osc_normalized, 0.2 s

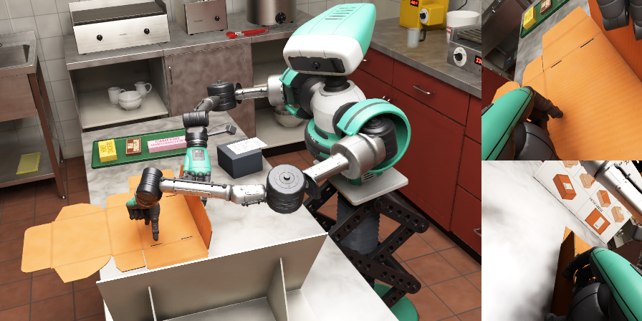R 496 37 67, 13 8 -99, 18 98 11, 35, tips 14 16 124, 14 89 125, 6 43 74, -10 40 66, -21 39 60. L 655 57 17, 3 0 -100, -16 99 0, 48, tips 12 -2 125, 14 -87 128, 6 -45 63, -10 -43 56, -22 -42 51. Base. Camera 749 1283 842, -25 -85 -47, -95 32 -6

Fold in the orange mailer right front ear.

[-0.033, -0.116, 0.017, 0.107, 0.075, -0.148, 0.38, 0.000, 0.000, 0.000, 0.002, -0.036, 0.001, 0.000, 0.000, 0.000, 0.000, 0.000, 0.000, 0.000, 0.000, 0.000, 0.000, 0.000, 0.000, 0.000, 0.000, 0.000, 0.31, 0.000, 0.000, 0.000, 0.000, 0.000, 0.000, 0.000, 0.000, 0.000, 0.000, 0.000, 0.000, 0.000, 0.000, 0.000, 0.000, 0.000, 0.000]
